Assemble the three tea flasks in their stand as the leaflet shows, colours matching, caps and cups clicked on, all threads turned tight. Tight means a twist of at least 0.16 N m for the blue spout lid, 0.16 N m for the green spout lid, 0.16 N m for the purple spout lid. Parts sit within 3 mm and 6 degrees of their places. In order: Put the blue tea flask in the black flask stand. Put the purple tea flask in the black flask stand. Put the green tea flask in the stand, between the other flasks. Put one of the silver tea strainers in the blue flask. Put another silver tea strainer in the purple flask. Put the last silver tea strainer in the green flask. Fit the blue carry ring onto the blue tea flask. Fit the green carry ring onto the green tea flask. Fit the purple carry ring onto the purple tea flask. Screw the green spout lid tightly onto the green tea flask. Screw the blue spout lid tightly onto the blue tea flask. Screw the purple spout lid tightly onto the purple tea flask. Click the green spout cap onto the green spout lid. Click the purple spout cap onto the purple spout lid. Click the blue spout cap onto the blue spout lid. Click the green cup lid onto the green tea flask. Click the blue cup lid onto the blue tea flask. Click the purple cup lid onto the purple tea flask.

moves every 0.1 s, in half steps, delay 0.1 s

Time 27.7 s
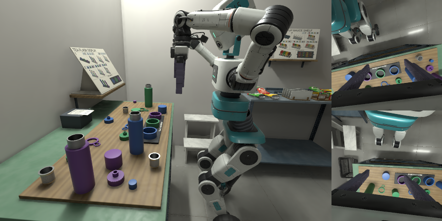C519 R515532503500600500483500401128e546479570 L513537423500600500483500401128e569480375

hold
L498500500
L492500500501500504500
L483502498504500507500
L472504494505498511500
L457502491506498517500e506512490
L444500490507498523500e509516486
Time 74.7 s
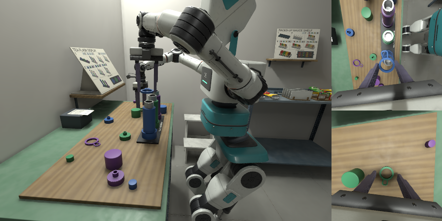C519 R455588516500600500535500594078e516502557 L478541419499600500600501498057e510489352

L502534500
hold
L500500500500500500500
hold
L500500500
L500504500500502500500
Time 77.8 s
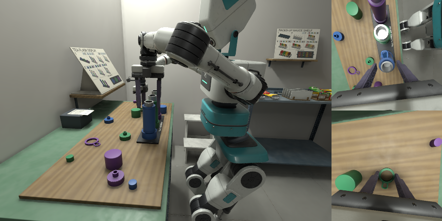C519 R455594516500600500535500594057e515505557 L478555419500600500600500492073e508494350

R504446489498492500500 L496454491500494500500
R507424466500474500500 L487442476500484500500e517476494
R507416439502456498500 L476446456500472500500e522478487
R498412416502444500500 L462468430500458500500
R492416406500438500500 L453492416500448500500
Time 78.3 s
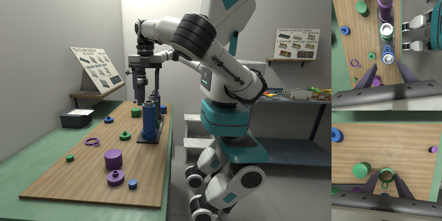C519 R457579509500600500517500599057e515499555 L475544414500600500600500505073e511490349

R490420400500434498500 L453514418500448500500
R492424397500432498500 L460530429498456500500
R504426395498428500500e478470427 L470536449498468500500
R522428397498424500500 L483532471498482500500
R544432404500424500500 L494518489500492502500
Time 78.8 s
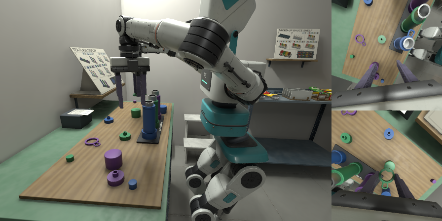C519 R456554478500600500448500585057e507489532 L464549393501600500588499547073e515495340

R564438410500424500500
R577448413498422500500 L500500500
R578462417498424500500
R564486427500434498500
R545510437500446498500
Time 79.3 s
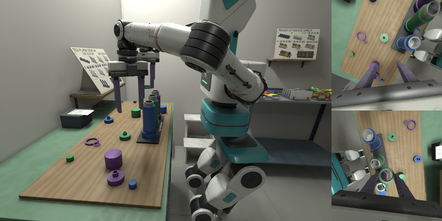C519 R475540454499600500404499528057e507484521 L464550392500600500587500549073e515496339

R525532458500466498500e491508475
R510540479500484500500
R505526493498494500500
R500508498498498500500
R498500500
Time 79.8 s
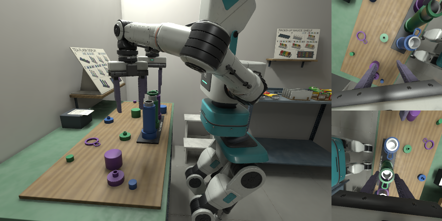C519 R480547446500600500400500506057e505486518 L464550392500600500587500549073e515496339

hold
hold
R500502500
R500504500
R500506500
R500506500
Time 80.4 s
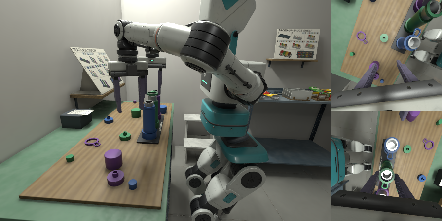C519 R480548446500600500400500506057e505486517 L464550392500600500587500549073e515496339

R498510500
R500512500
R500508500
hold
hold
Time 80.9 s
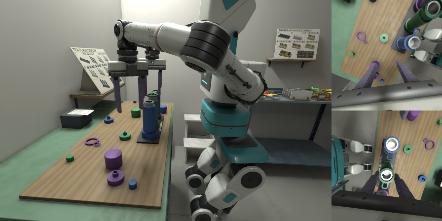C519 R480550446500600499400500506057e504487518 L464550392500600500587500549073e515496339

R500498500
R500492500
hold
hold
R502506500
R502512500
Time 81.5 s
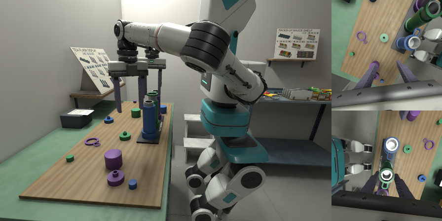C519 R480549446500600500400500506057e504487518 L464550392500600500587500549073e515496339

R500510500
hold
hold
hold
R500510500
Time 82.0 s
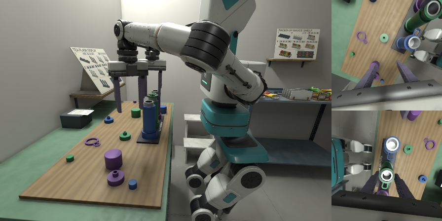C519 R480550446500600500400500506057e504487518 L464550392500600500587500549073e515496339

R500520500
R500520500
R500516500
R500512500
R500506500500500500516
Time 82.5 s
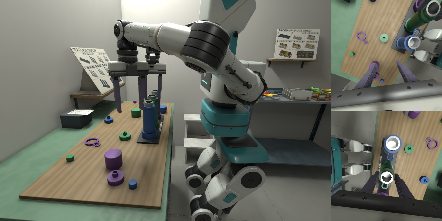C519 R480555446500600500400500506057e503489518 L464550392500600500587500549073e515496339

R500502500
hold
hold
hold
hold
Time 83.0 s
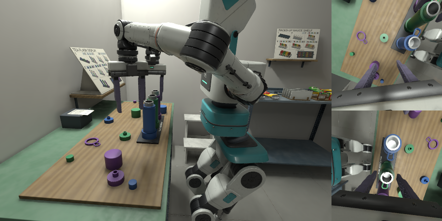C519 R480555446500600500400500506073e503489518 L464550392500600500587500549073e515496339

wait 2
R500476500
R500450500
R500424498
R500414500
R500424500
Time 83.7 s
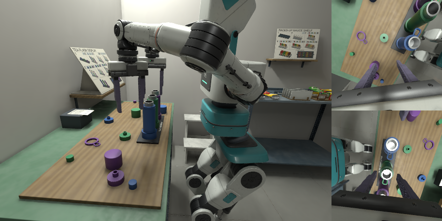C519 R480545446500600500400500506073e505486517 L464550392500600500587500549073e515496339

R500446500
R500472500
hold
hold
hold
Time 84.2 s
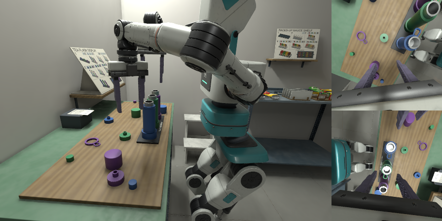C519 R480533446500600500400500506073e507482515 L464550392500600500587500549073e515496339

B500500505
B500500517
B500500534
L501500496 B500500549
R501500496 B500500559
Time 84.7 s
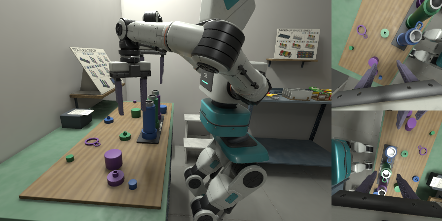C519 R481533439500600500400500498073e504482511 L468550384500600500584500555073e521496336

Re503494497 B500500563
B500500560
B500500550
B500500536
R498500502 B500500519
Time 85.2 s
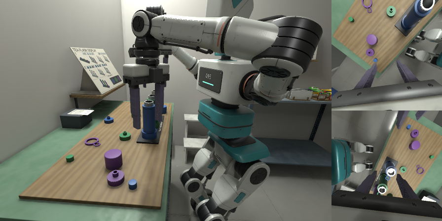C519 R485533417500600500403500477073e492481492 L484550361499600501570500571073e547496325

L498500502
R497500505
R498500502 L498500502
hold
hold
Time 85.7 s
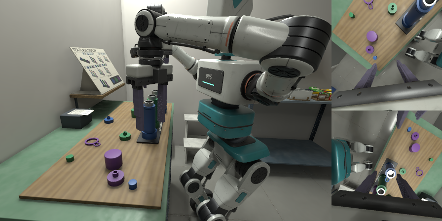C519 R485533416500600500403500475073e491481489 L486550359500600500569500573073e551496324

hold
R498500500500502500505
R483504498496514499500
R464510494493528497500
R441526491489544498500
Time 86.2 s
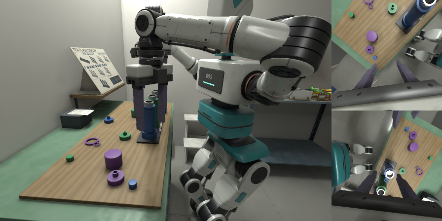C519 R481534415501600497401500486078e490482490 L486550359500600500569500573073e551496324

R423542486484560501500
R404556484480574504500
R392566483479580507500
R386572484480582511500
R386572486480584513500e489518498
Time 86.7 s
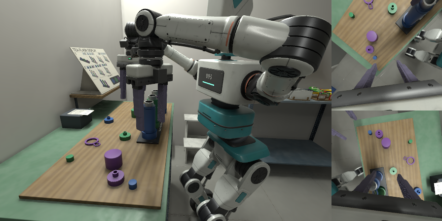C519 R455550410489598483415500552078e485489493 L486550359500600500569500573073e551496324

R389574488483582516500
R389578490486580519500
R392582491488578521500
R396582492492574520500
R411580495496564519500
